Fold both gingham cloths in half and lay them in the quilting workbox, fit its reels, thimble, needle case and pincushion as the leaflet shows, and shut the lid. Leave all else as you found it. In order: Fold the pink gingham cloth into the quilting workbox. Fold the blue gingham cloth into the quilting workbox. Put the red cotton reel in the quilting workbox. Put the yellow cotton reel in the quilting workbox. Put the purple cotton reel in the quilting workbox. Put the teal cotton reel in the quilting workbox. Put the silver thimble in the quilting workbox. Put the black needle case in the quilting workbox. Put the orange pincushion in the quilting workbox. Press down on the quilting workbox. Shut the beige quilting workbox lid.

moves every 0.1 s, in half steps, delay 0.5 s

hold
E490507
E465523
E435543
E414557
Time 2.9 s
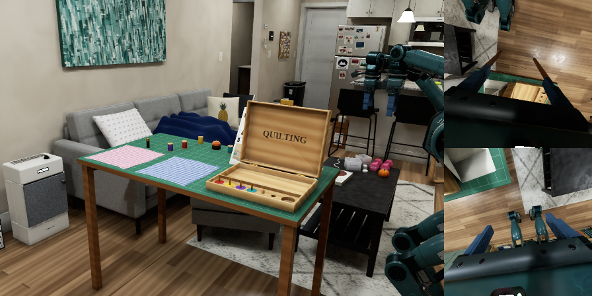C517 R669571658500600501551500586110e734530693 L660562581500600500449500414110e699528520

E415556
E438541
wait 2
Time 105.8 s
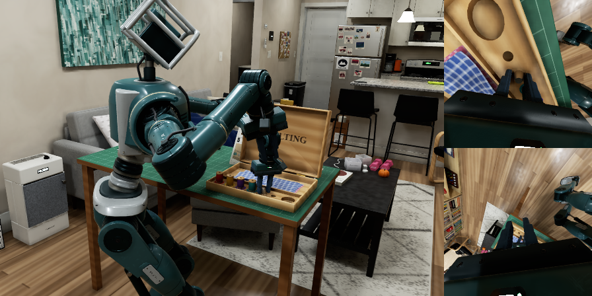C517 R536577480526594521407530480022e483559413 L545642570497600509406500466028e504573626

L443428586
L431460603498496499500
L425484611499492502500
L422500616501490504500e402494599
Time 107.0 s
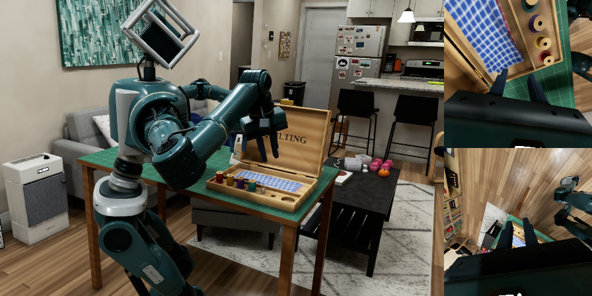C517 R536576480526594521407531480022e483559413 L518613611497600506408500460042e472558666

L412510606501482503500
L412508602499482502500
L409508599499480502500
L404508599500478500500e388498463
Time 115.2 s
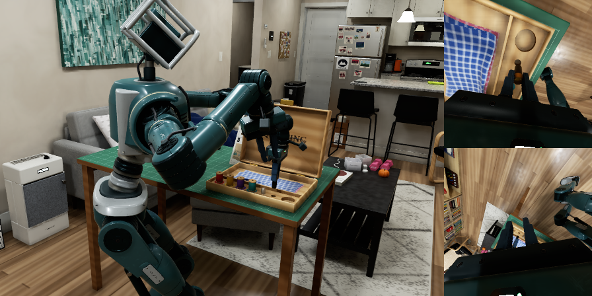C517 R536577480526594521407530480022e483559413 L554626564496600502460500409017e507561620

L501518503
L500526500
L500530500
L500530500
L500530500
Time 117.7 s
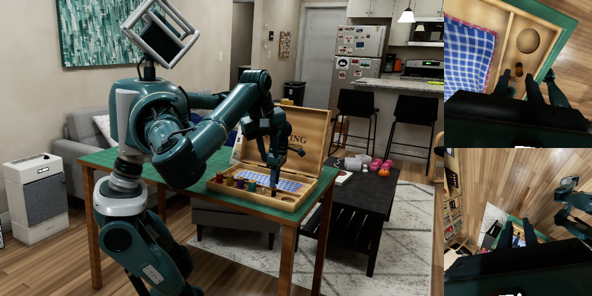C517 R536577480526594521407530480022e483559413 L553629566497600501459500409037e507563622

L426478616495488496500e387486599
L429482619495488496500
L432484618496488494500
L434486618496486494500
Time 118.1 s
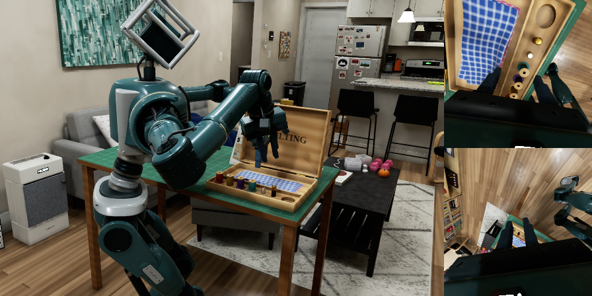C517 R536577480526594521407531480022e482559413 L540615582501600500463501407073e496555644

L435488621496486494500
L437490622496486494500
L440494625496486494500
L443498626498486495500
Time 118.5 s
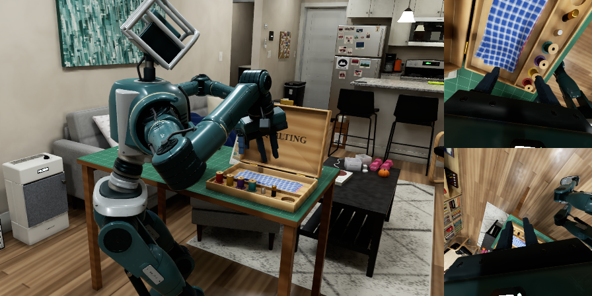C517 R536577480526594521407530480022e483559413 L525610606506600497470499404074e473553665

L449500628498486495500
L455504628499484496500
L460510632499482496500
L468516635499482497500
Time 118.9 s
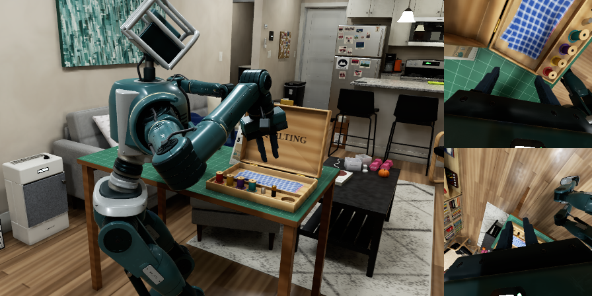C517 R536576480526594521407531480022e483559413 L511607631512599494480497402074e442556676

L475522633501482498500
L482530636502480501500
L491536635502480501500
L498540635503476503500
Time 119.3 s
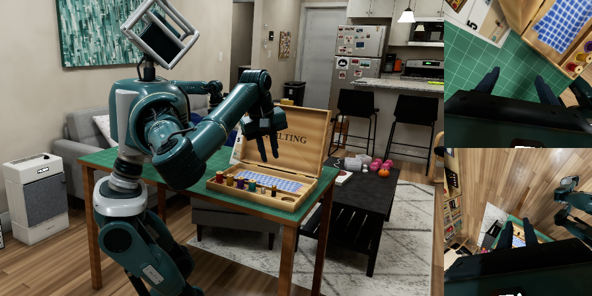C517 R536576480526594521407531480022e483559413 L500607658516598493490495401074e417559675

L499544632504472506500
L502548628503464510500
Re500502500 L504548623504460512500e587500512
L507542598503462514500e589498507
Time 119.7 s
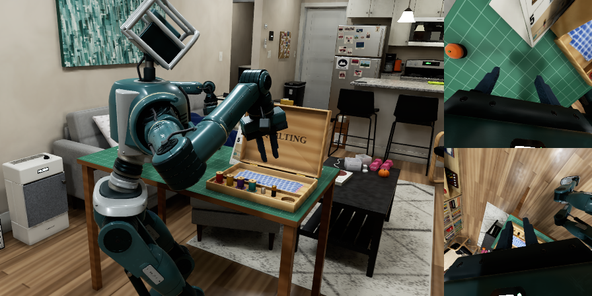C517 R536576480526594521407531480022e483559413 L494612686518598495503494400074e410559673

L508530571502468511500
L506524543501476509500
L506516525502484505500
hold
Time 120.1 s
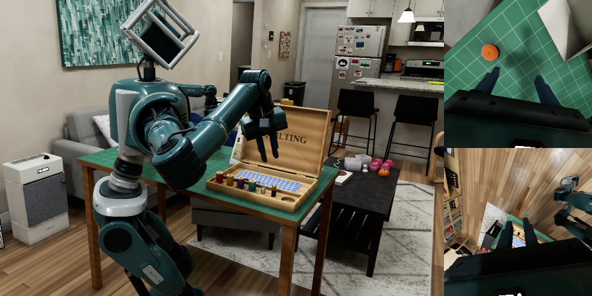C517 R536576480526594521407531480022e483559413 L493621713515599499523495403074e420560676

hold
hold
hold
L501524498
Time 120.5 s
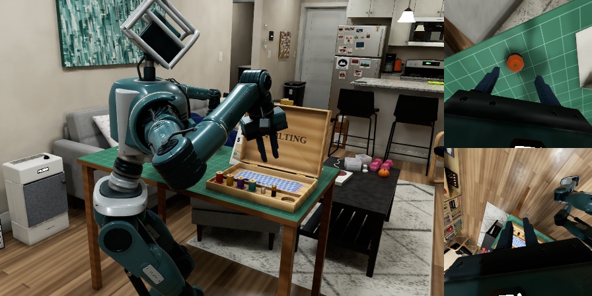C517 R536577480526594521407531480022e483559413 L493628729507600502545498411074e437561676

L501548498
L503560499
L504558501
L502550501
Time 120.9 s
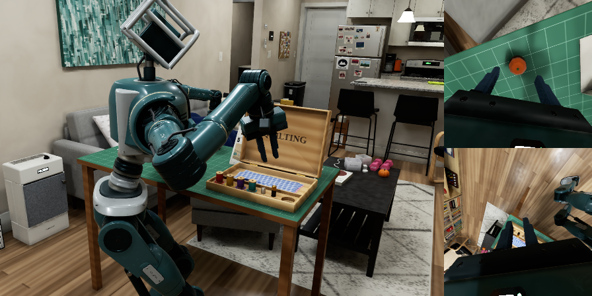C517 R536576480526594521407531480022e483559413 L494629731506600503548500412074e438561676

L502536501
L502518501
hold
hold
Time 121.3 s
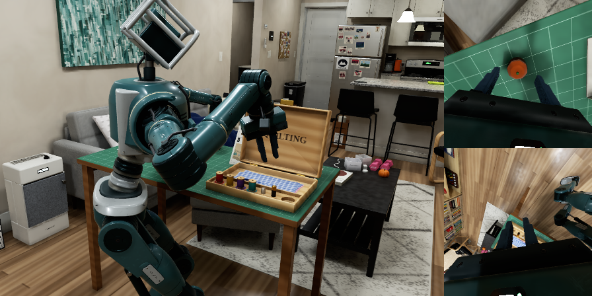C517 R536576480526594521407530480022e483559413 L494636730506600503548500412074e440563676

L498500499500500500465
hold
hold
hold
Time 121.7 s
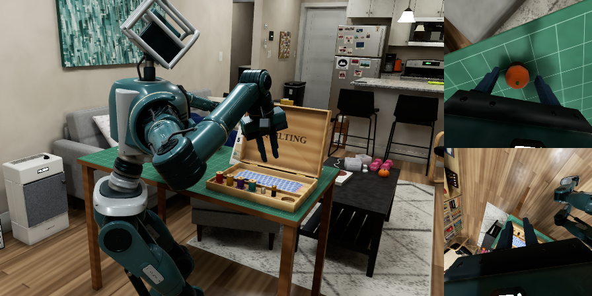C517 R536576480526594521407531480022e483559413 L495644730506600503548500412074e444567675

hold
hold
hold
hold
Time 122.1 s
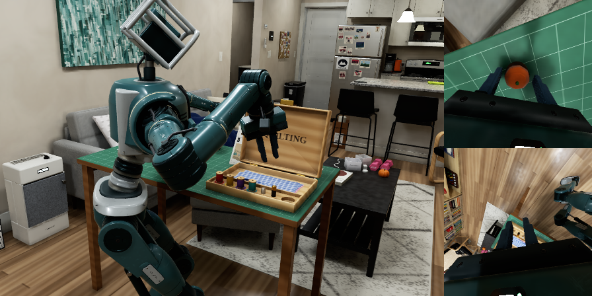C517 R536576480526594521407531480022e483559413 L494644730506600503548500412060e443567675

L500474500
L501448496
L508428471499500497500
L516424440498502495500
L524424411496504492500
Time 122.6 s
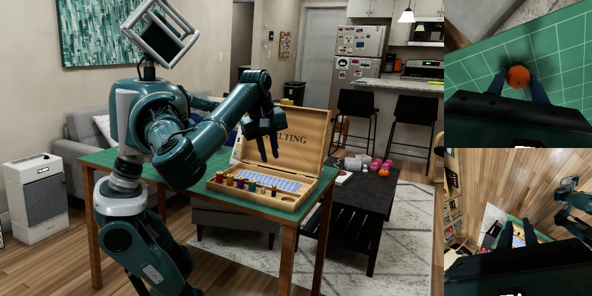C517 R536576480526594521407531480022e483559413 L494644730506600503548500412048e443567675

L530426389495504492500
L533428380495504490500
L532432377495506490500
L529436374495506490500
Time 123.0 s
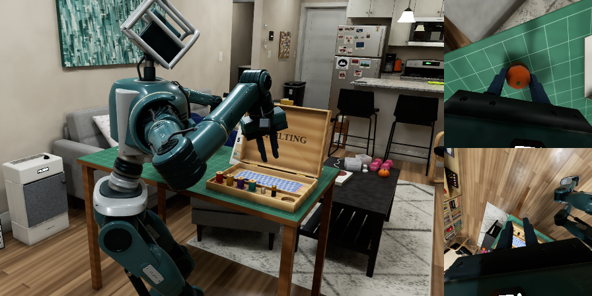C517 R536576480526594521407530480022e483559413 L496634727507600503548499412048e439563676

L524440375498508489500
L521440373498510489500
L515442371500510487500
L512446368502510488500
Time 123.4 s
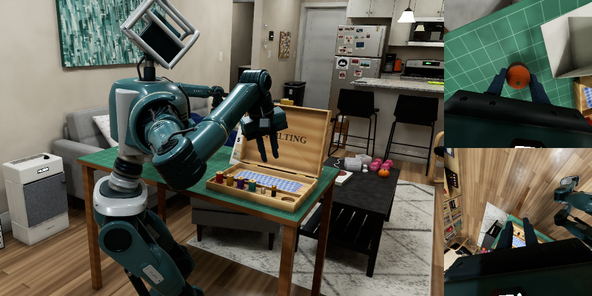C517 R536577480526594521407530480022e483559413 L502618704514599501545494411048e425559676

L510452367502512488500
L517464366502514490500
Re500502500 L528480363502516494500e564482506
L544500367499518502500e598476506
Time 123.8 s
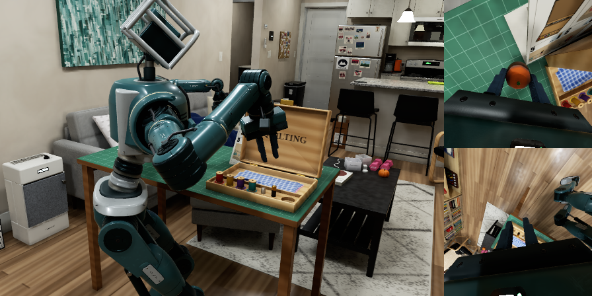C517 R536576480526594521407530480022e483559413 L507605679522597499539491408048e420558675

L558514374497518508500e627474497
L568532384497518514500e641478486
L576542391496518516500e650486469
L579548399498516516500e646496455
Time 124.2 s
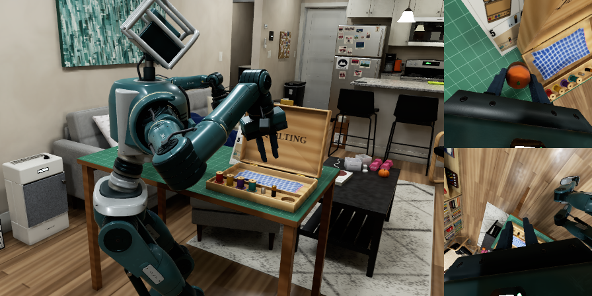C517 R536576480526594521407530480022e483559413 L510597651530595500530491405048e421558676

L581552402498514516500e641502441
L579552399499514515500
L578550396500512511500
L575548393503508510500
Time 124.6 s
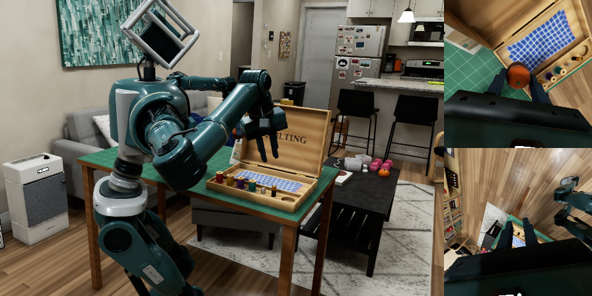C517 R536577480526594521407530480022e483559413 L522600626524597496518492402048e446552675

L574544391504506508500
L573542388503504503500
L571542387504504501500
L566540390504502501500
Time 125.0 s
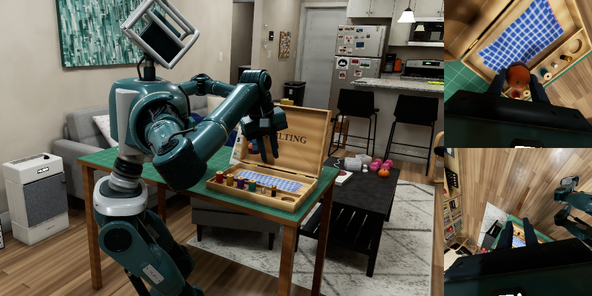C517 R536577480526594521407530480022e483559413 L539611605511599494509493401048e475552663

L562536395504500499500
L549528412
L537520435503500497500
L523514460
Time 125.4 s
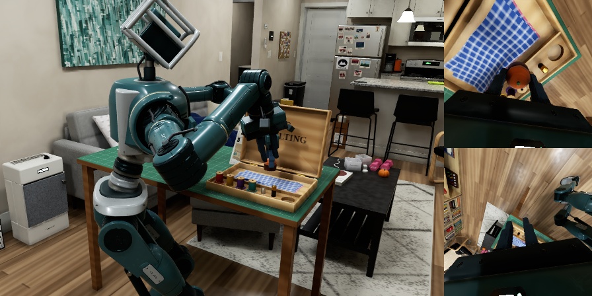C517 R536576480526594521407530480022e483559413 L554620582506600496506496400048e497557642

L515508476
hold
hold
hold
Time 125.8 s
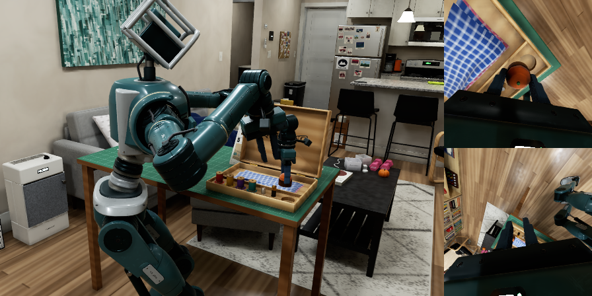C517 R536577480526594521407530480022e483559413 L565626562505600499505499400048e508562617

L498504499
L497508497
L497518497
L498528499
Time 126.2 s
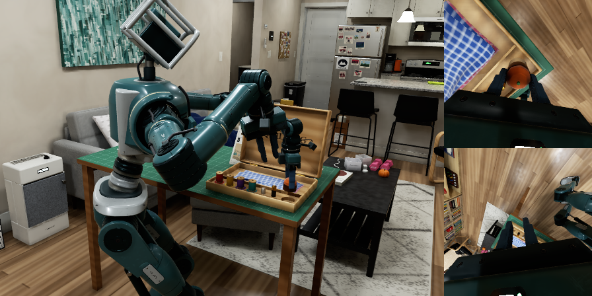C517 R536576480526594521407531480022e483559413 L568628557506600500505500400048e510563608

L500532500
L500530500
L500528500
L500526500
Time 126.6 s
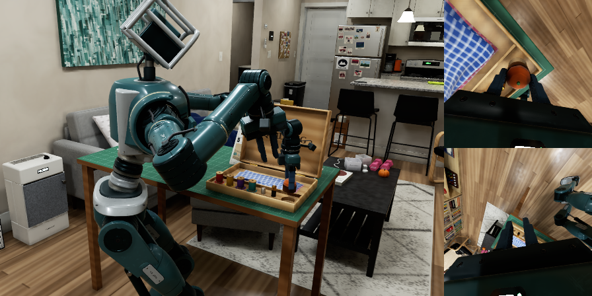C517 R536576480526594521407531480022e483559413 L567629557506600500505500400048e510564608

L500526500
L501526498
L500524500
L500520500
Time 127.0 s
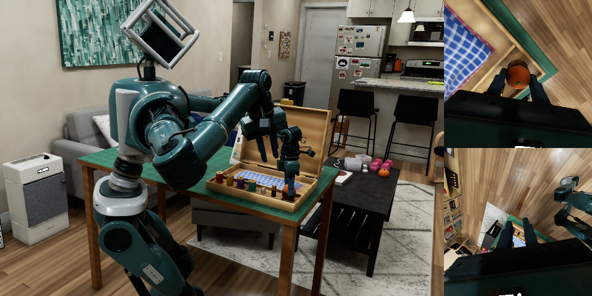C517 R536576480526594521407531480022e483559413 L567635557506600500505500400048e509567607

L500512500
hold
hold
L500512500500500500511
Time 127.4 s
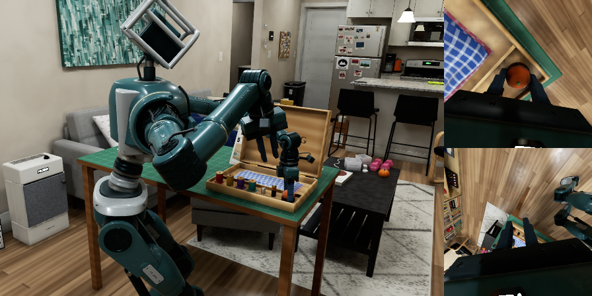C517 R536576480526594521407531480022e483559413 L567641557506600500505500400048e509570606

hold
hold
hold
L500494506
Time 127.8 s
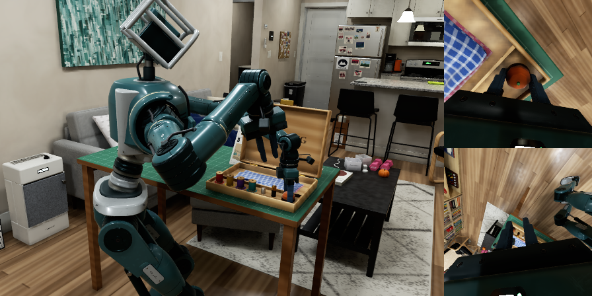C517 R535576480526594521407531480022e483559413 L567642557506600501505500400048e509571606

L500470506
L502432507500496500522
L503398514503490499500
L510384538507480498500
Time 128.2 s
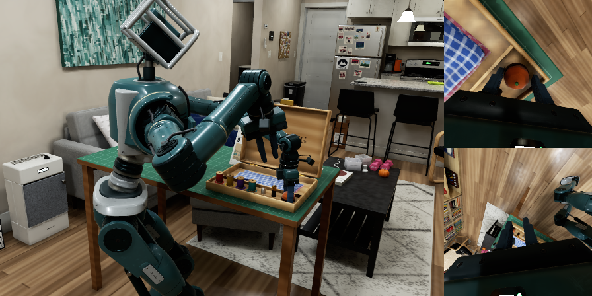C517 R535577480526594521407531480022e483559413 L567642556506600501505501400058e509571605

L515386569514466497500
L518396592519458494500
L519402607521454490500
L518408613519454488500
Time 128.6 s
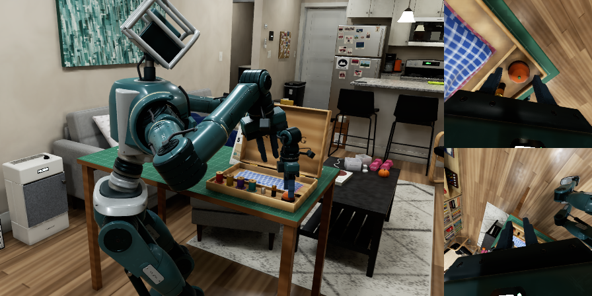C517 R536576480526594521407530480022e483559413 L567633558506600501507501400068e509567607

L516408614517454487500
L513406611516456487500
L508404607512458485500
L503404608509460482500
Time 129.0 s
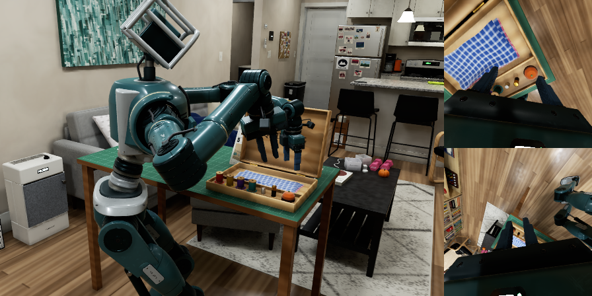C517 R536576480526594521407531480022e483559413 L570610573509599513531510406081e509553613

L499404608507464481500
L495404607507470481500
L491404605507474481500
L490412597507480481500
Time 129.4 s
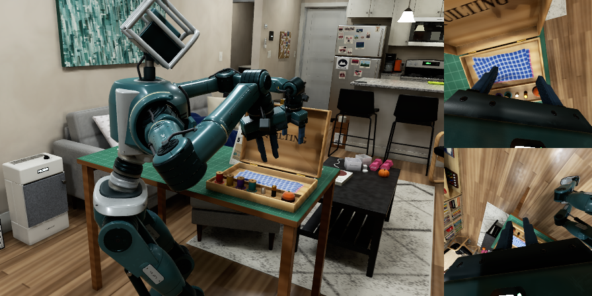C517 R536576480526594521407531480022e483559413 L573590596512595528561515422081e505542622

L491424584504484482500
L495444562503490486500
L496462541503494491500
L498480523
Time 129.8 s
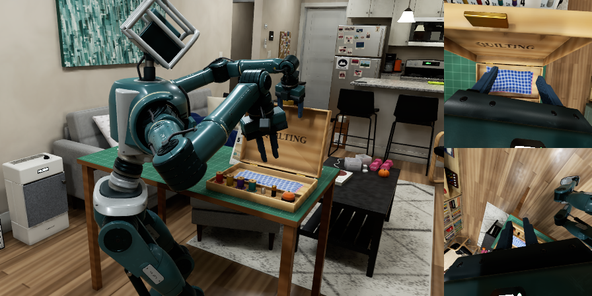C517 R536576480526594521407531480022e483559413 L573570619517592536580509441081e498533631

L499492508
hold
hold
L503518510
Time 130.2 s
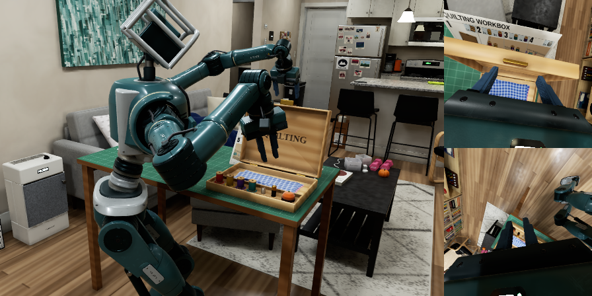C517 R536576480526594521407531480022e483559413 L571555634523589540586500449081e491526639

L508534518
L511544523
L511540521
L507534515
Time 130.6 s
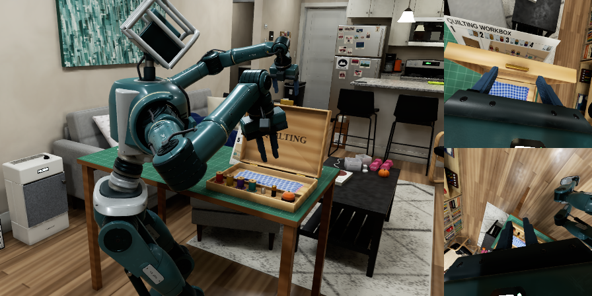C517 R536576480526594521407531480022e483559413 L570554636524588541587500450081e490526640

L507526511
L504514506
L501506503
hold
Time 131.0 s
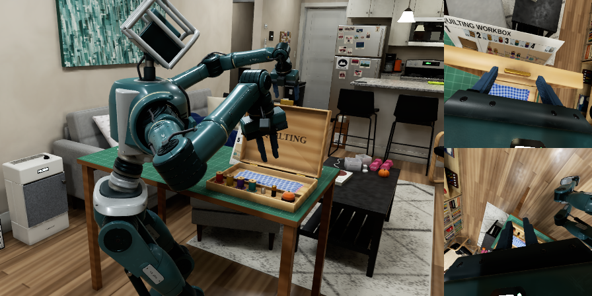C517 R536576480526594521407530480022e483559413 L572560640524588541587500450081e490528641

L500500500500498500471
hold
L500500500500500500500
hold
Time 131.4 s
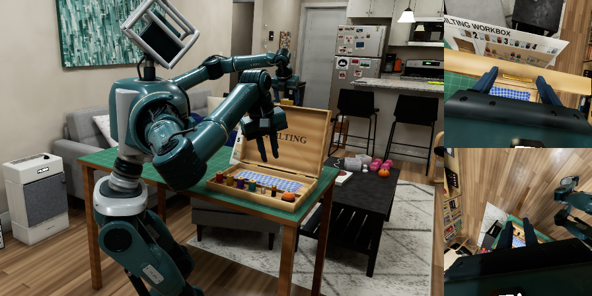C517 R536576480526594521407530480022e483559413 L573565642524588541587500450081e490531643

hold
hold
hold
hold
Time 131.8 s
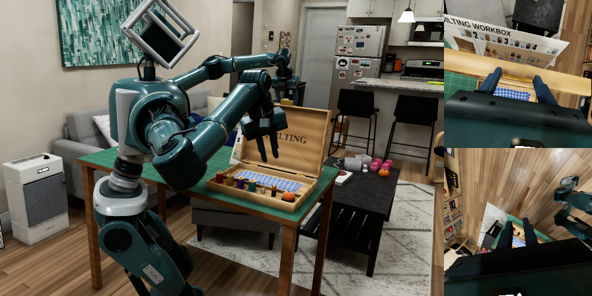C517 R536576480526594521407531480022e483559413 L573565642523588541587500451063e490531643

L488496481
L475492457498500499500
L456492427495500502500
L446496408
L438504395494502504500e493482495
L437514392492502504500
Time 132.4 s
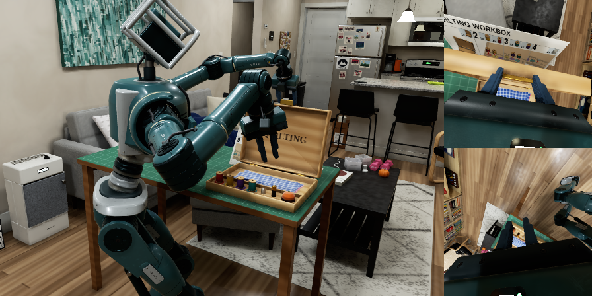C517 R536577480526594521407530480022e483559413 L573565642523588542587500450060e490531643

L436524394
L438534396494502504500e507488481
L439544399494502504500e510482474
L442552402492500504500e515492471
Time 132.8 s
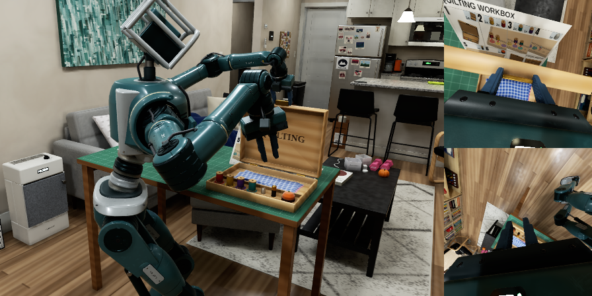C517 R536577480526594521407530480022e483559413 L566563629523588541587500451060e489529643

L444562409
L445570412494502504500
L447580417494502504500
L450588422494502504500
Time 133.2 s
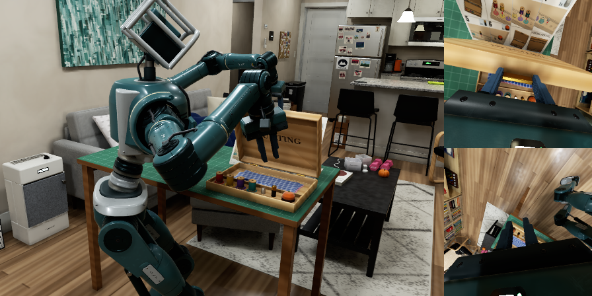C517 R536577480526594521407530480022e483559413 L552569604522590539587500450060e490526640

L455594430494502504500
L459600436494500504500
L463606444494500504500
L467610452494500506490
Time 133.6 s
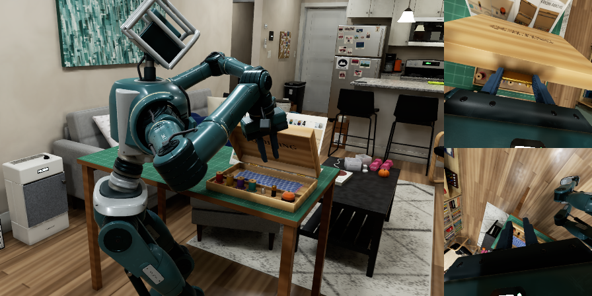C517 R536577480526594521407530480022e483559413 L541583585521591536587500451060e494526633

L471612462494500506500e527574474
L479606471494500506500
L484592479
L488574487495500502500
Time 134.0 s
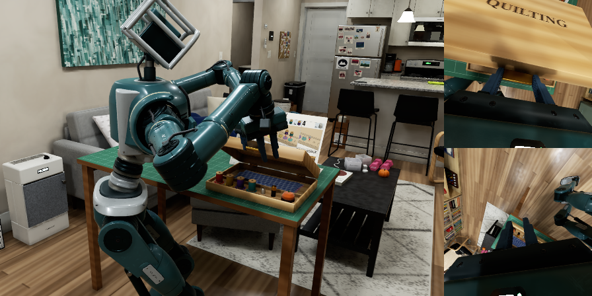C517 R536577480526594521407530480022e483559413 L533602571520592534587499451060e502533624

L491556490
L494542494
L493534495497500503500
L495528496
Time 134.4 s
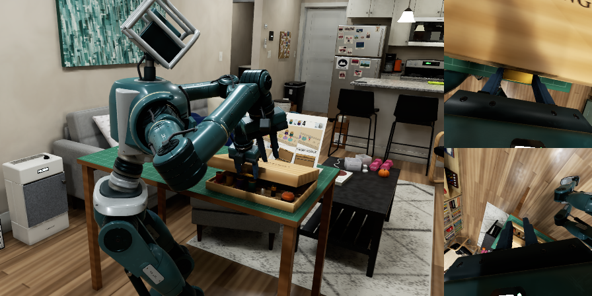C517 R536577480526594521407530480022e483559413 L529624563518593531587500450060e507547617

L495524496
L494522498
L494516498
hold
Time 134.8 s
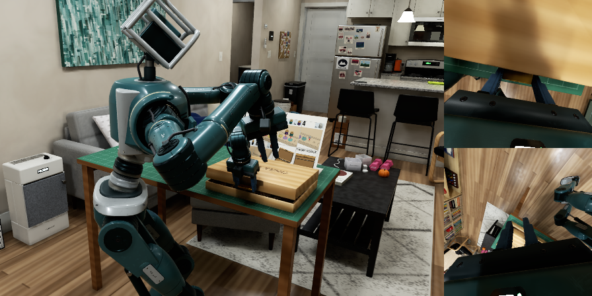C517 R536577480526594521407530480022e483559413 L528635562518593531587499450060e509555614

hold
hold
L494516498496500505510
hold
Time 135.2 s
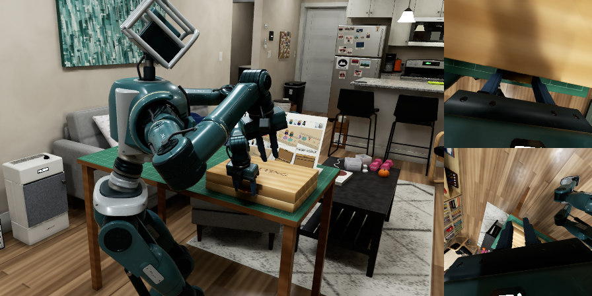C517 R536576480526594521407531480022e483559413 L528638562518593531587499450060e509557613

hold
hold
L503496499498500499510
L498476493
L494448487
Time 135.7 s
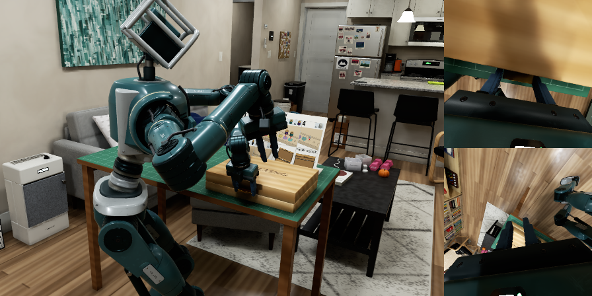C517 R536577480526594521407530480022e483559413 L527640561517594530587500450066e509557614

L487416476
L482396468
L480394463502500501500
L481404465
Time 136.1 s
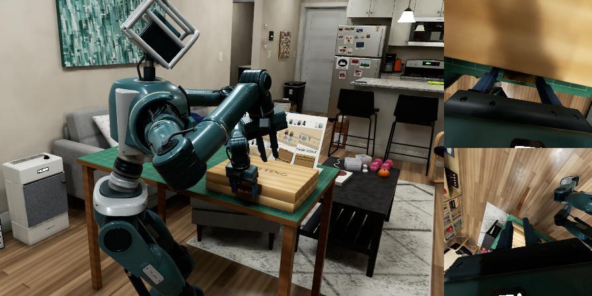C517 R536576480526594521407531480022e483559413 L527640561517594529587500450080e509559614

L486428474
L491452484
L496478492
hold
